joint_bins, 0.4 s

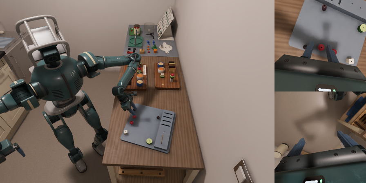R joints 145 87 -122 115 102 -109 29, 334 -417 233, 0 0 -100, 0 100 0, 110. L joints 85 64 -99 131 -130 90 107, 416 292 73, 41 30 -86, 59 -81 0, 42. Torso joints 393. Base. Camera 976 -233 1011, -51 50 -70, 70 72 0

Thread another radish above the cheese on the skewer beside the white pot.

128 128 128 128 128 128 128 255 125 121 127 123 125 128 132 98 128 128 128 128
